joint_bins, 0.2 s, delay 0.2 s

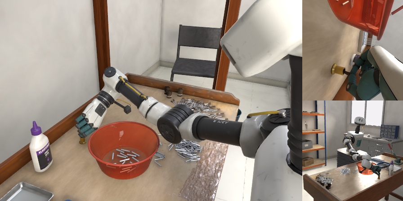R joints 74 24 46 73 -100 -140, 713 -280 43, 67 40 -63, -51 86 0, 0, tips 18 37 106, 19 52 108, 6 44 68, -10 41 60, -21 40 55. Torso joints 158. Camera 179 319 600, 34 -81 -48, -92 -40 3

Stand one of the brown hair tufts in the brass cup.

128 128 126 128 129 126 1 128 128 128 128 128 128 128 128 128 128 128 128 128 128 128 128
